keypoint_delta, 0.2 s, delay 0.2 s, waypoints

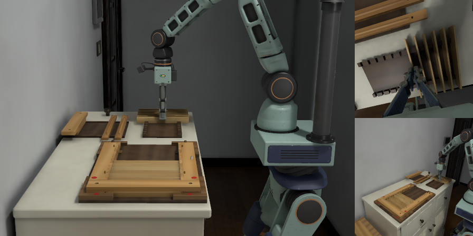R -50 450 1790, 0 100 0, -2 0 100, 4. Base. Camera 480, 0 25 97, 100 -1 0

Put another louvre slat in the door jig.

R500490500500501504501501495 B500500500
